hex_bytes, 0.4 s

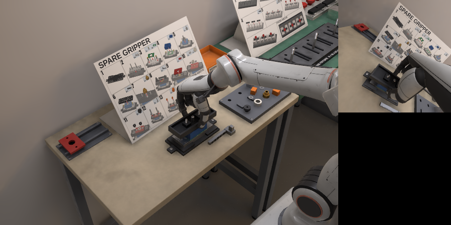R 45 856 920, 0 100 -1, -67 0 74, 33, tips 21 29 177, 21 103 178, 9 64 89, -14 61 79, -31 60 72. Base. Camera 942, -3 67 74, 100 4 0

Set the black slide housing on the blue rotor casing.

7FC809835800800800DE88047C78057FB84180F800800800800800800800800800800800800
